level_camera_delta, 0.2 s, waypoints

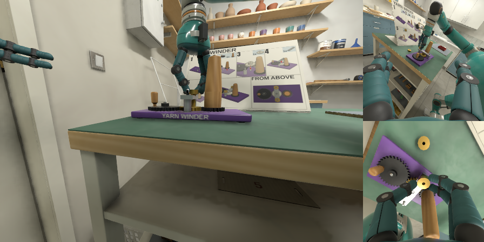R 32 -29 333, 1 100 0, 88 -1 47, 23, tips 0 -22 145, 12 18 146, -12 18 146. L -301 -114 238, 95 7 29, 30 -33 -90, 126, tips 0 75 145, 12 -74 147, -12 -74 147. Base. Camera 42, 0 18 98, 100 0 0

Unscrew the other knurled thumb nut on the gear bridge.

R500500500500556500495t500503501i500497501m500497501 L500500500 B500500500
